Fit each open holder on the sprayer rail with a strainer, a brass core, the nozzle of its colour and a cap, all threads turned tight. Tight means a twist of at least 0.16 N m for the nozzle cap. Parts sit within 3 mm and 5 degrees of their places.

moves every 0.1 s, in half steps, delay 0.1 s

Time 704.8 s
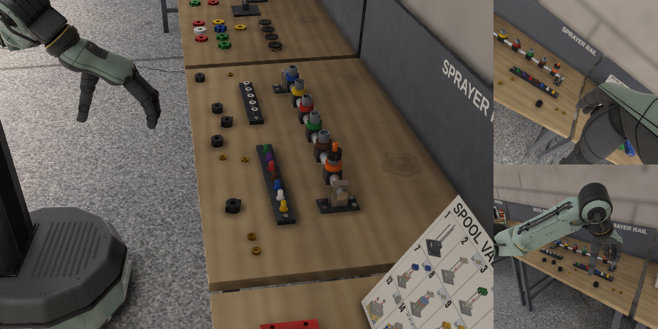C535 R435635487500600500600500502115t519487648i527625649m505626650r484626645e368612551

hold
B503500500
B512500500
R502500500 B524500500
B535500500
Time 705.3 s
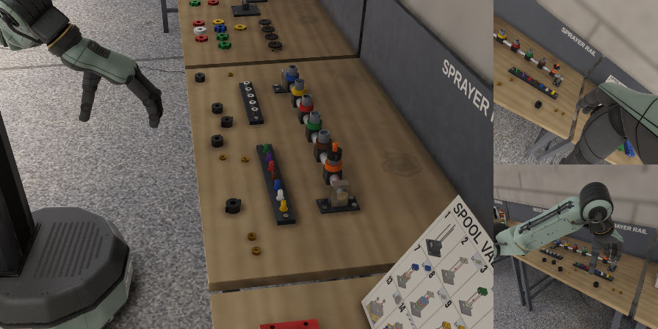C535 R438634487501600500600499502115t519487648i527625649m505626650r484626645e370612551

B544500500
B551500500
B555500500
B555500500
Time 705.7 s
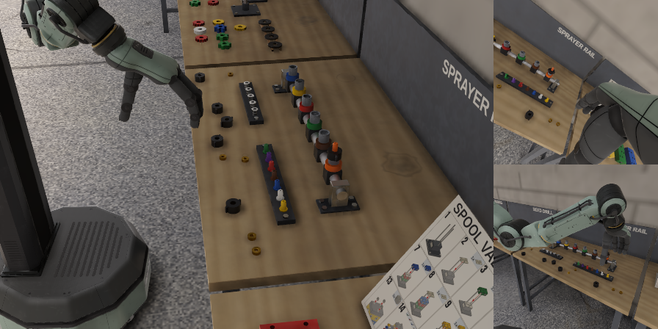C535 R459635488500600500600500502115t519487648i527625649m505626650r484626645e389612552

B553500500
B549500500
B543500500
B534500500
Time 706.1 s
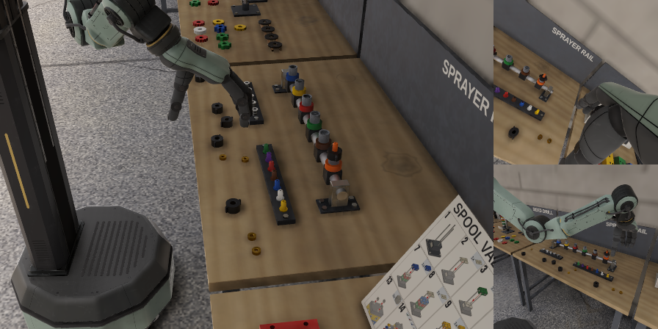C535 R482635489500600500600500502115t519487648i527625649m505626650r484626645e412612552

B523500501
B511500501
hold
hold
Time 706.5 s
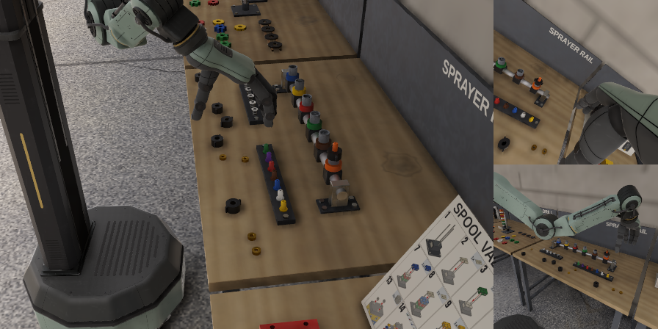C535 R491635489499600500600501503115t519487648i527625649m505626650r484626645e423612553

hold
hold
hold
hold
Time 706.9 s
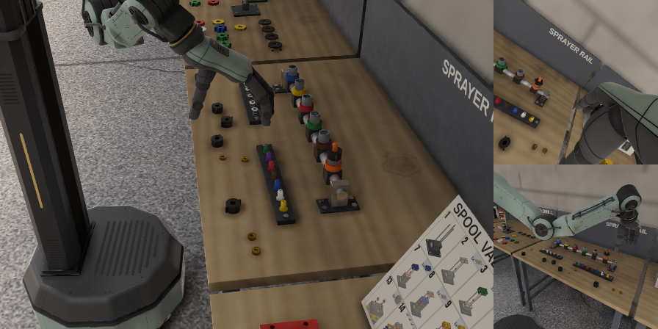C535 R490635489500600500600500503115t519487648i527625649m505626650r484626645e423612553

hold
hold
R500504500
R502514500e500514500
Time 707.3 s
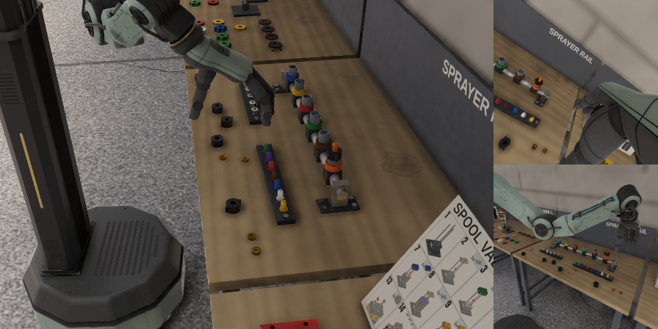C535 R490635489500600500600500503115t519487648i527625649m505626650r484626645e423612553

R502526500e500528500
R500536500e500538500
R498542500e500542500
R498552502e497548503
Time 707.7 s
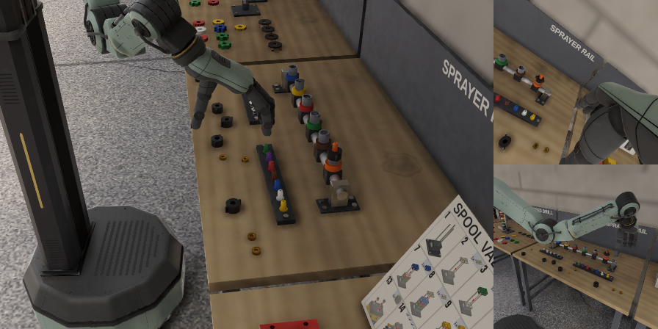C535 R490642489500600500600500503115t519487648i527625649m505626650r484626645e423617553

R500548500e500544502
R502544500e500542500
R502542500e500542500
R500542502e500542500
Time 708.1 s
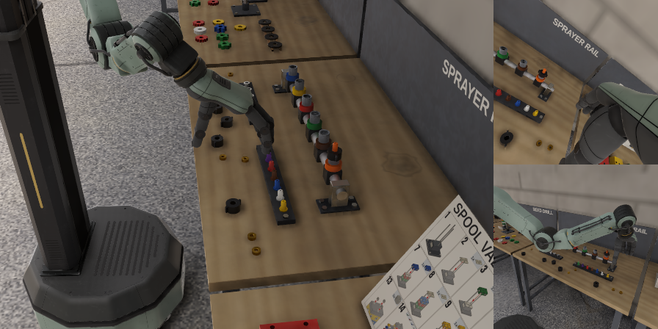C535 R490652489500600500600500503115t519487648i527625649m505626650r484626645e423627553

R500538500e500540500
R500538500e500540500
R500540500e500540500
R500540502e500540500
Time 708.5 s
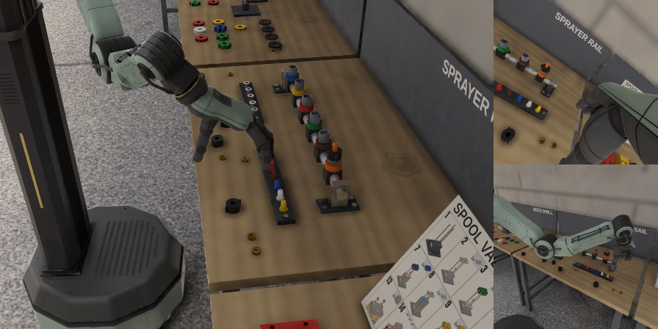C535 R490661489500600500600500503115t519487648i527625649m505626650r484626645e423636553

R500538500e500540500
R500538500e500540500
R500538500e500540500
R500540500e500542500
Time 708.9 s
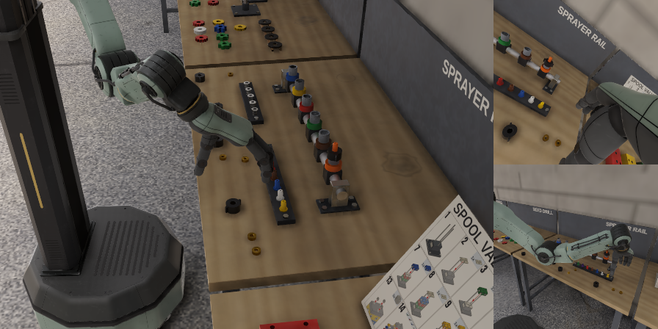C535 R490669489500600500600500503115t519487648i527625649m505626650r484626645e423645553

R500540500e500542500
R500534502e500538498
R500522502e500530498
hold
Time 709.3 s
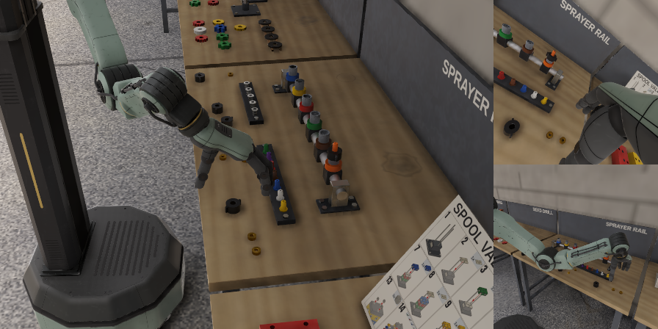C535 R490678489500600500600500503115t519487648i527625649m505626650r484626645e423654553

hold
R500500500
hold
hold
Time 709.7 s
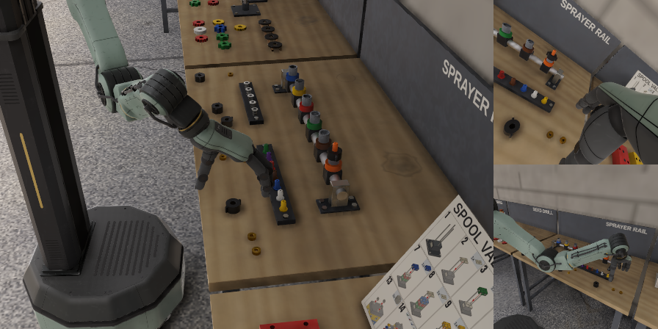C535 R490679489500600500600500503115t519487648i527625649m505626650r484626645e423655553

hold
Ri499500500m500496500
Ri497500500m500472496r500482501
Ri494500500m501440475r500449490
Ri494500499m502438453r502426457
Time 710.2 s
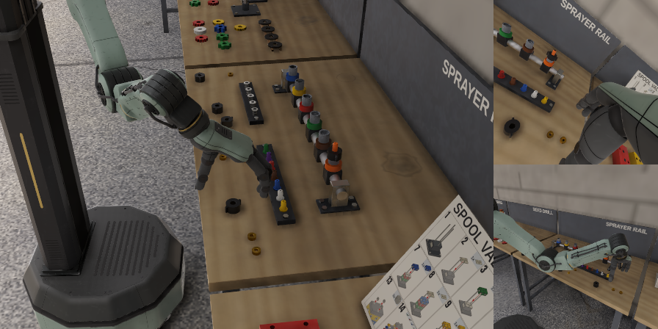C535 R490679489500600500600500503110t519487648i525625649m505608648r484616646e423656553

Rm502460449r503443438
Rm502484469r503475447
Ri499504499m501496489
Rm501498493r500501492
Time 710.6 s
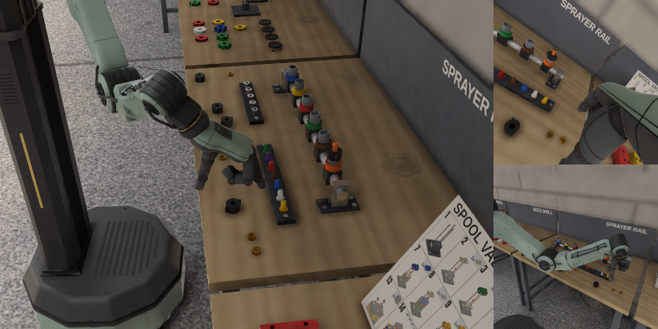C535 R490679489500600500600500503081t520487647i520620650m508553596r487548584e423656553

Rt500501500i499500500
R501496513t500504501i500493501
R504490530t500507501i500489501
R507492561t500510501i500489500
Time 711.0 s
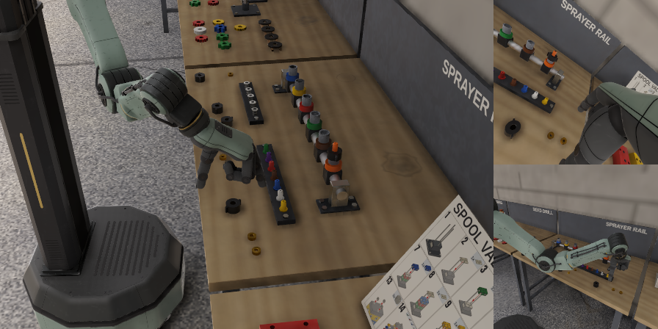C535 R490678491500600500600500503077t520489648i520618650m508553590r486549580e423656553

R509494588t500511501i500490500
R511498603500502500500t500511500i500490500
R512502609t500511500i500490497
R512504611t500510499i500489491
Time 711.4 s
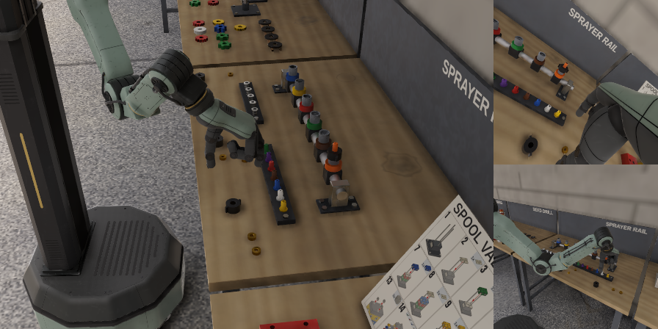C535 R492677510501600499600499502057t520503649i520605650m508552590r486549580e423666563

R512506609t500509496i501490486
R512508609504502501500t500510489i502491484
R512510609t502511482i502491489
R512510609t502508484i502491495
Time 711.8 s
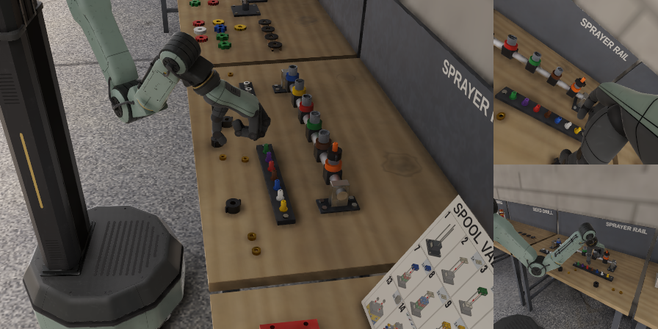C535 R495678534501600499600499500036t520517642i521590633m508552590r486549580e423677577

R512510607t501508490i501491499
R512512607t501508497i501495500
R512514607502502500500t500508500i500499500
R512516607t500501500i501497499m500500499r500500499
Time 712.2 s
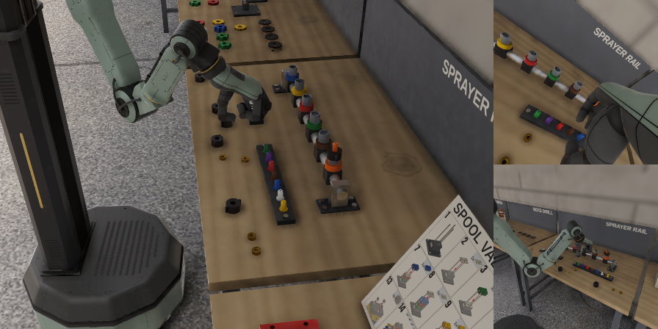C535 R497680555500600500600500500022t522526629i523581631m508552590r486549580e422684591

R512518607i500499500m499500500
R512520607500500500500t500501499
R513520605t500504499
R513522605t500502499i500498499
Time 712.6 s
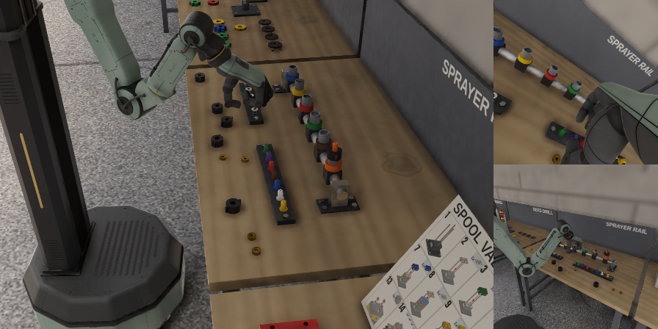C535 R499685582500600499600500499018t522529629i523580631m507552589r486549579e419690605

R511526605502502500500t501507498i501492497m501500497r500500498
R511532603t500502500i500501500m501500500r500500501
R512536601t500501501i500502501m500500501
R510542599
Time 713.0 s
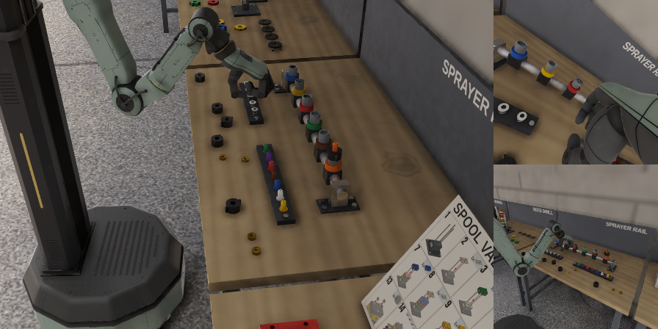C535 R502691605500600500600500498012t522534628i524577629m508552588r486549579e414694617

R509548594
R509556580500502498500
R507562561
R504552536
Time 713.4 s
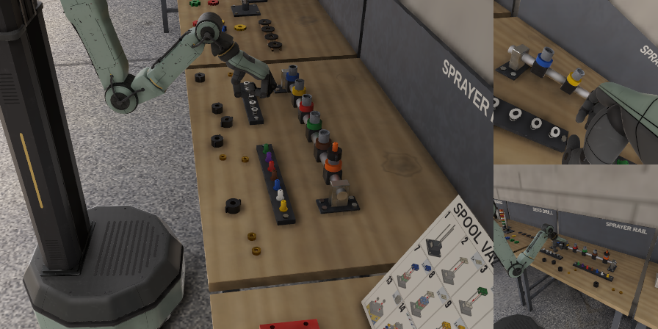C535 R504702624500600499600500497014t522533629i523580630m508552590r486549580e406696625

R503538515
R501520504
hold
hold
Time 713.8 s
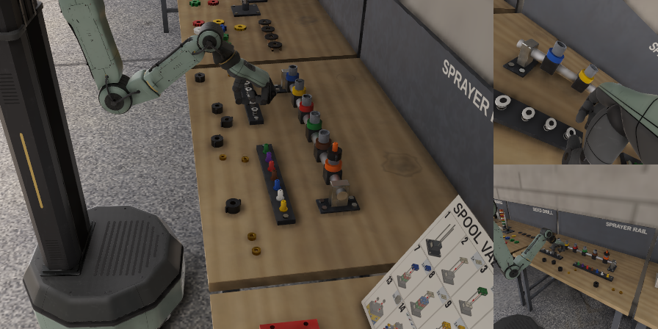C535 R504709628500600500600500497014t522533629i523580630m508552590r486549580e401697626

R500510498
R501520496t500502500i500498500
R501524496t500505500i500495500
R500522498
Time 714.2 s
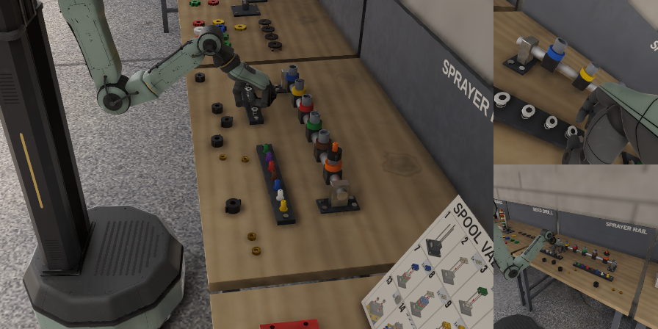C535 R504711627500600500600500497014t522533629i523579630m508552590r486549580e400698626

R500518500i500495500
R500510500500500500500t500502500i501495500
R500504500i501495500
Rt500498499i500499499m500500499r500500499
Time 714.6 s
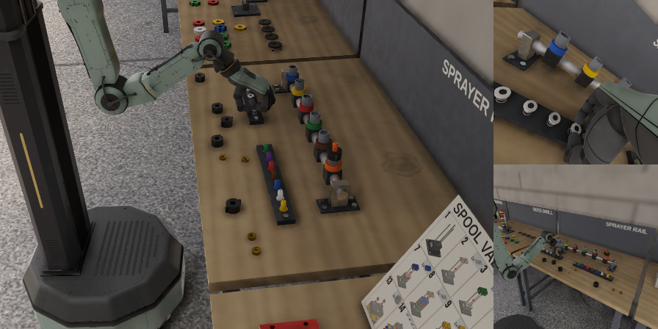C535 R504715627500600500600500497007t522537629i524573631m508552590r486549580e398698626

Rt500501498i500498498m500500497r500500497
Rt501504497i501496497m500500496r500500496
Rm500500496
Rt501505499i501495499m500500496r500500497
